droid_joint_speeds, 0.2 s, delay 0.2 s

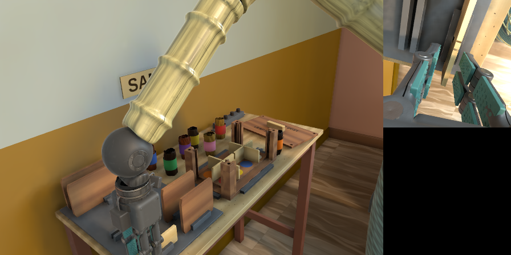R joints 134 -16 53 102 -40 -45 -13, 526 296 40, 0 0 -100, -100 -5 0, 30. Torso joints 504. Camera 125 539 507, 65 -65 -40, -73 -68 -6

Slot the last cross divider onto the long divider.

[0.00, 0.00, 0.00, 0.00, 0.00, 0.00, -0.01, 1.00, 0.000]
